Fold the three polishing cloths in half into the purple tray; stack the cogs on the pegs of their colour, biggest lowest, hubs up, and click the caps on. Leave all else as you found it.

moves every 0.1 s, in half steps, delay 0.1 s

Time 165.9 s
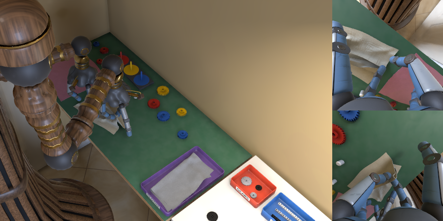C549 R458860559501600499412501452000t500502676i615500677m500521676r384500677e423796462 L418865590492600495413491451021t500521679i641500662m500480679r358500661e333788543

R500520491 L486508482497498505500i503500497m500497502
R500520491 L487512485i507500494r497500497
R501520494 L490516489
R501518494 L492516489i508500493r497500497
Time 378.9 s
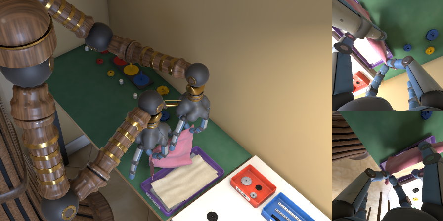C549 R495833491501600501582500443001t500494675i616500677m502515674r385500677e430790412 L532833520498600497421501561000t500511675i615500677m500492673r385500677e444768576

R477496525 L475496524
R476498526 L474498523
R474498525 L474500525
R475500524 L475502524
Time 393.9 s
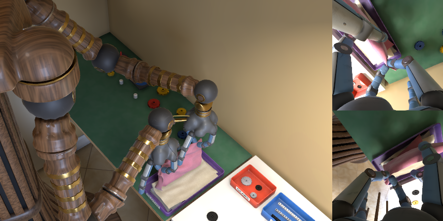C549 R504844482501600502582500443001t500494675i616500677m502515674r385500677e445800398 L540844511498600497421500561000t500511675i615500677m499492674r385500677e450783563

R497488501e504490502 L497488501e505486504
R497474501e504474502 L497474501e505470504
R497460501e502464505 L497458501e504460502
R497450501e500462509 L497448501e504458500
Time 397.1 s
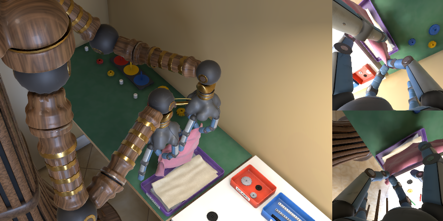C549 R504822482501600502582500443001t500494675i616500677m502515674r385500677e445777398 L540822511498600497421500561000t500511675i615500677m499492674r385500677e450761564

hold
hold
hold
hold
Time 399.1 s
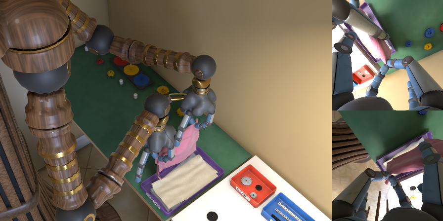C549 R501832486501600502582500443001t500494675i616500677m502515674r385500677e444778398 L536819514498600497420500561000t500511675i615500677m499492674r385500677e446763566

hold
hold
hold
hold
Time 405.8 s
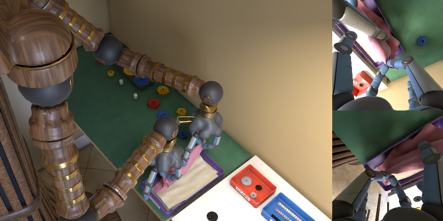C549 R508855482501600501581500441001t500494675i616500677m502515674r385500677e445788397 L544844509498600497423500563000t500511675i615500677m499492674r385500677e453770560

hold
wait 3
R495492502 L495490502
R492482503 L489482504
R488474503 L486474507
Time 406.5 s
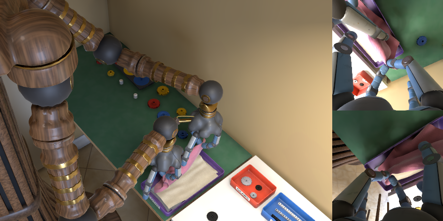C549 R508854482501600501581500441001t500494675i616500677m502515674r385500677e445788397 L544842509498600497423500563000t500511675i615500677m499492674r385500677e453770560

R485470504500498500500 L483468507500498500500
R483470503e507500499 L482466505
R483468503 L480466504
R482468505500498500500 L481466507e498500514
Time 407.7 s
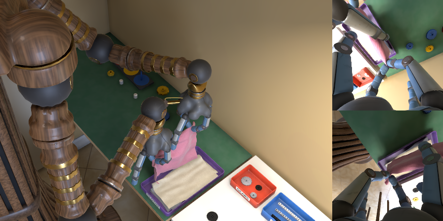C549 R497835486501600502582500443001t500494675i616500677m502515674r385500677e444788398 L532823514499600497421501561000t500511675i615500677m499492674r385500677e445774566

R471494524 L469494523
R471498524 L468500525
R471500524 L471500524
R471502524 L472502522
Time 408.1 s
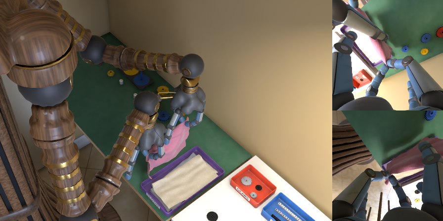C549 R491834491501600501582500443001t500494675i616500677m502515674r385500677e445789399 L526822519498600497421501561000t500511675i615500677m499492674r385500677e439778568

R472506522 L474504523
R479512516 L478514518
R483520512 L485522513
R489528508 L489528508
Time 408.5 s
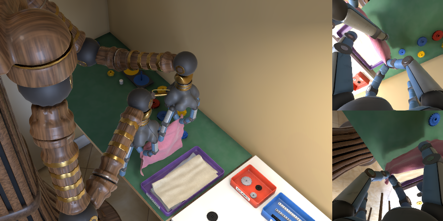C549 R486836495501600501582500443001t500494675i616500677m502515674r385500677e445789401 L521824523498600497421500561000t500511675i615500677m499492674r385500677e432781569

R493534505e506498496 L492532507
R493534505 L493534505
R493532505 L493534505
R491530509 L491532509
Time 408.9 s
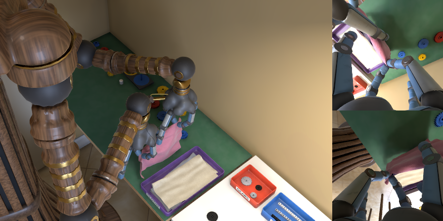C549 R485844497501600501582500443001t500494675i616500677m502515674r385500677e445789401 L520832525498600497421500561000t500511675i615500677m499492674r385500677e429783568

R492526512 L491530514
R490522515 L491530518
R490520520 L490528520
R490518522 L490526522
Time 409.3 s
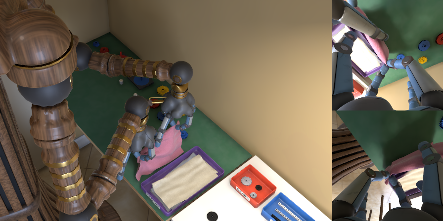C549 R483850500500600501582500443001t500494675i616500677m502515674r385500677e445790402 L519839528498600497421500561000t500511675i615500677m499492674r385500677e425785567

R487516523 L489526523e484506506
R487514523 L489526523
R487512523 L486524524
R482508524 L484520524
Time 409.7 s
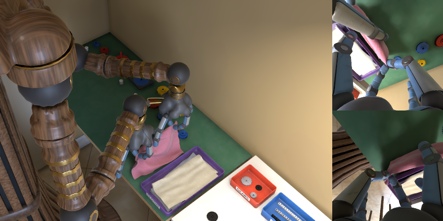C549 R481854505500600501582500443001t500494675i616500677m502515674r385500677e444791406 L517845533498600497421500561000t500511675i615500677m499492674r385500677e420787567

R479506525 L482518524
R479504525e504502520 L481516526
R479502525 L480514528
R479502525 L479516525
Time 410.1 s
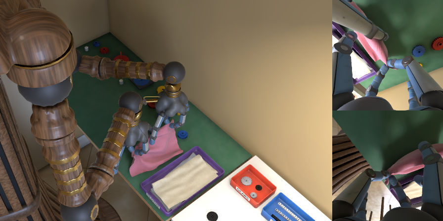C549 R477855510501600501582500443001t500494675i616500677m502515674r385500677e444792410 L513849539498600497421500561000t500511675i615500677m499492674r385500677e414789565

R477502525 L479516525
R477502525 L478512527
R476500526 L478510527
R476500526 L476508526
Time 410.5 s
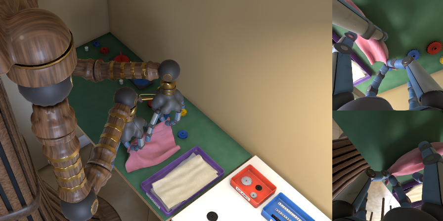C549 R472856516501600501582500443001t500494675i616500677m502515674r385500677e443793415 L509853545498600497421501561000t500511675i615500677m499492674r385500677e408791562

R476500526 L474506525
R477498525 L475504524
R479498521 L479502521
R483498516 L483500516
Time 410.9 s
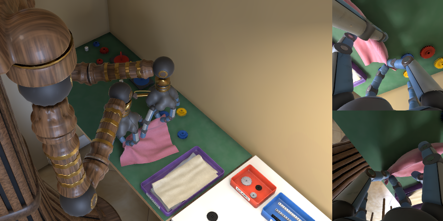C549 R468856522501600501582500443001t500494675i616500677m502515674r385500677e442793420 L504854551498600497421501561000t500511675i615500677m499492674r385500677e402793556

R489498510 L489500510
R494498504 L494500504
hold
hold
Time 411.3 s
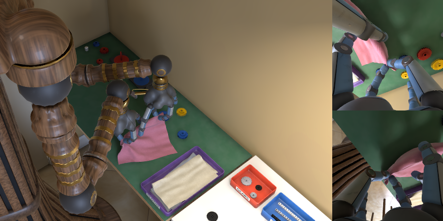C549 R466856524501600501582500443001t500494675i616500677m502515674r385500677e441794422 L502854553498600497421500561000t500511675i615500677m499492674r385500677e399793553

R498500499
hold
hold
R499500497 L499498497
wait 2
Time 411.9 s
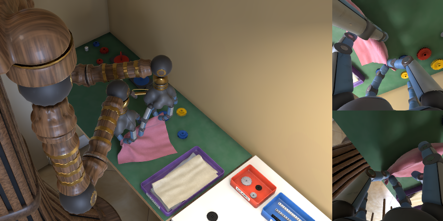C549 R466856524501600501582500443001t500494675i616500677m502515674r385500677e441794422 L502854553498600497421500561000t500511675i615500677m499492674r385500677e400793553

hold
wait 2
R502496496501498498500 L499496497
R505496494501496498500 L500496496500498500500
R508498488500496500500 L501498494500496500500
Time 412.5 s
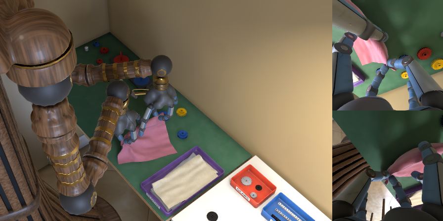C549 R466856523501600502583500444001t500494675i616500677m502515674r385500677e441794421 L502854552498600497421500561000t500511675i615500677m499492674r385500677e400793553

R509502486498496499500 L503502495500494500500
R510508485498496499500 L503508493498494499500
R511512485500496500500 L504512491498496499500
R511512485500496500500e511498485 L507514490500496500500
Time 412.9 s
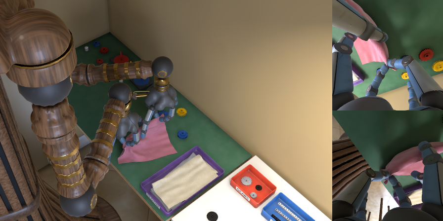C549 R469857521501600501585499447001t500494675i616500677m502515674r385500677e442793420 L503856551498600497418500558000t500511675i615500677m499492674r385500677e401793554

R510514485500496500500e511498485 L506514492500496500500
R510514485500496500500 L506514492500496500500
R513512486500496500500 L507514490501496498500
R513512486501494498500 L507514490501496498500
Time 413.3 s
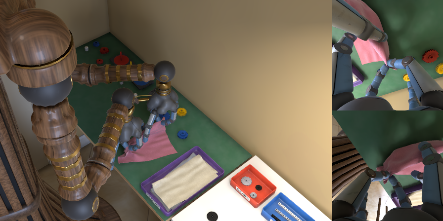C549 R471860517501600501586500449001t500494675i616500677m502515674r385500677e444793417 L505859549498600497417500555000t500511675i615500677m499492674r385500677e402793556

R511512485 L506514492498496499500
R511512485500496500500 L506512492498496499500
R511514485 L507512490500496500500
R511514485500496500500 L507512490500496500500
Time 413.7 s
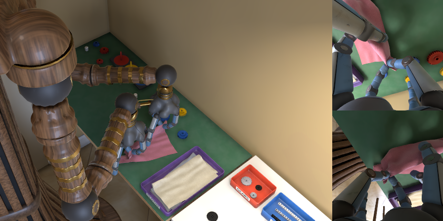C549 R474863515502600501588499452001t500494675i616500677m502515674r385500677e444793414 L507862547498600496415500553000t500511675i615500677m499492674r385500677e404792558

R511512485500494500500 L505512489500496500500
R511512485 L504512491501494498500
R513512486500496500500 L506512492499494497500
R512510488500494500500 L504512491498496499500
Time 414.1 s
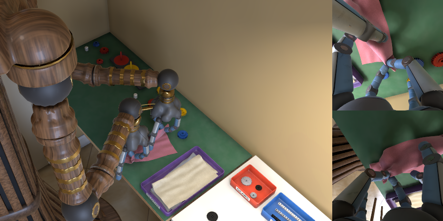C549 R478866511501600501589499455001t500494675i616500677m502515674r385500677e444792412 L509865545498600497413500549000t500511675i615500677m499492674r385500677e406792559

R510508489 L503512493500496500500
R506506492501496498500 L503508495
R503504495 L502504496500498500500
R502502496
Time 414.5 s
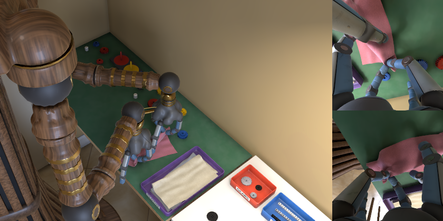C549 R480868509501600501591499459001t500494675i616500677m502515674r385500677e445792410 L510868544498600497412500547000t500511675i615500677m499492674r385500677e408791560

hold
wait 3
Rt500503498i502500499m498494497r497500499 Lt500497498i503500499m501505496r497500499
Rt500491501i514500492m498503500r486500493 Lt500507501i514500492m501494501r486500493
Rt500479504i521500488m498513504r480500489 Lt500517503i521500487m501481504r480500489
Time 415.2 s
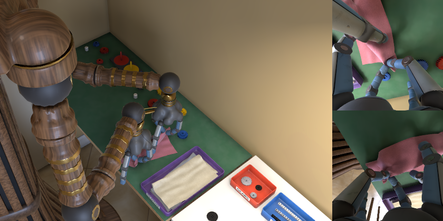C549 R480869509502600501591499459001t500494675i616500677m502515674r384500677e445792410 L510868544498600497411500546000t500511675i616500677m499492674r384500677e408791560

Rt500481503i522500487m498517505r479500487 Lt500520504i524500484m500477506r479500487
Rt500483503i518500487r483500487 Li518500488r483500487
Rr488500490 Li511500492m500491502r488500490
Rr493500494 Lr493500494
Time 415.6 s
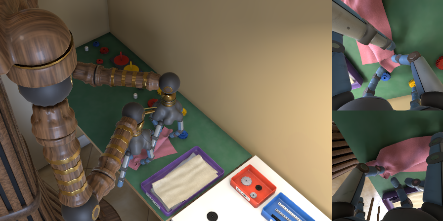C549 R480869509502600501591499459036t500473678i641500662m500529678r361500663e445792410 L510868544498600497411500546039t500530678i642500661m500472679r361500663e408791560

hold
hold
R497498501
R497496501 L497496501
R498494499
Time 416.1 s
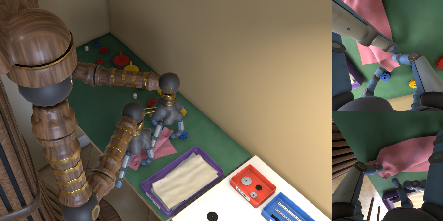C549 R480868509502600501591499459043t500468679i646500658m500531679r354500657e445792410 L510868544498600497411500546044t500532679i646500658m500469679r354500657e408791560

R498494499 L498494499
R496492498 L498492499
R496490500 L498488499e502498510
R496488500 L497486501501502498500
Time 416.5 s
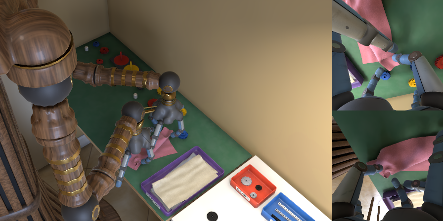C549 R480867509502600501591499459043t500468679i646500658m500531679r354500657e445792410 L510867544498600497411500546044t500532679i646500658m500469679r354500657e408791560

R496484500499502502500 L497484501
R496480500 L498482499500504500500
R490478502500502500500 L497478501500506500500
R488476503500504500500e504500500 L498474504503508499500
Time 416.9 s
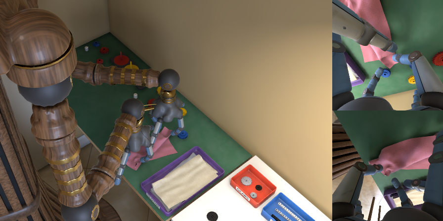C549 R479863509501600501591500458043t500468679i646500658m500531679r354500657e445792410 L510863544499600497413501549044t500532679i646500658m500469679r354500657e408791560

R486472502499506502500 L498472504503508499500
R481470502499506502500 L499470502503510499500
R480468504498504499500 L499468502501510498500
R483470503497504501500 L496470503500510500500
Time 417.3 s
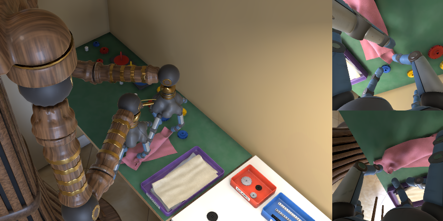C549 R476857510500600501589500454043t500468679i646500658m500531679r354500657e445792410 L510857545500600499416501555044t500532679i646500658m500469679r354500657e407791561

R485474504499504502500 L496474503502508501500
R488480503500504500500 L498480504503508499500
R488484501500504500500 L499484502
R493488501 L498488499500504500500
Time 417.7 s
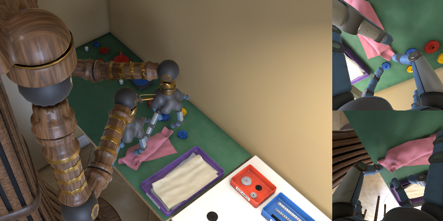C549 R473852511500600501587500451043t500468679i646500658m500531679r354500657e444792411 L510852545500600500420501560044t500532679i646500658m500469679r354500657e407791561

R496492500 L498490499
R498496499
hold
hold
hold
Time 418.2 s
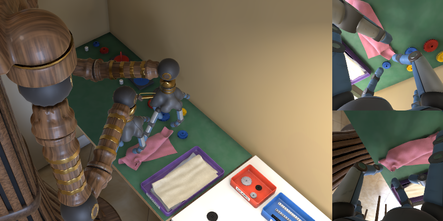C549 R472851511500600501587500451043t500468679i646500658m500531679r354500657e444792411 L510850545500600500421501561044t500532679i646500658m500469679r354500657e408791562

R495504506501500503500 L495504506504502502500
R490510515502498505500 L490510511505504503500
R486516524502498505500 L484518515505506504500
R484520530503498508500 L481522517507508508500
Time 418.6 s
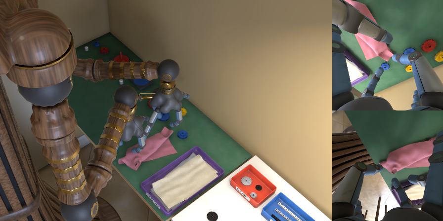C549 R471852513497600501587503452043t500468679i646500658m500531679r354500657e444792412 L509852547499600502422498563044t500532679i646500658m500469679r354500657e407791562

R483522532505496509500 L482522520510510507500
R484522530505496509500 L482522518508510506500
R484524528505496509500 L483524516508508506500e503496512
R488526525505496507500 L485526513508508506500e507496514
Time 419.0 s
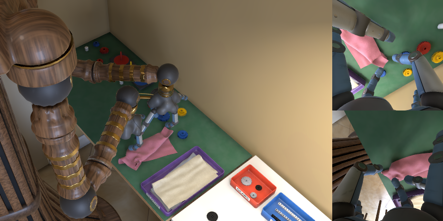C549 R468857519491600503588509454043t500468679i646500658m500531679r354500657e442793418 L505857551494600507427491567044t500532679i646500658m500469679r354500657e407791562

R490530515505498504500 L490530511
R494534508 L493534505
R496534503e506500501 L495534502
R497532501 L496532500
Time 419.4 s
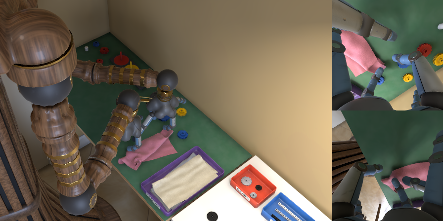C549 R466865524487599505588514455043t500468679i646500658m500531679r354500657e442794421 L503865554492599511429486569044t500532679i646500658m500469679r354500657e406791563

R498524499 L498524499500500500500
R499516497 L498514499
L500506500
L498502499
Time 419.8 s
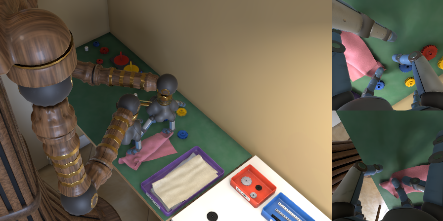C549 R466870524487599506588514455043t500468679i646500658m500531679r354500657e442794421 L503870554491599511429486569044t500532679i646500658m500469679r354500657e407791562

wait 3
R498500499
L498500499
R498502499
L498500499
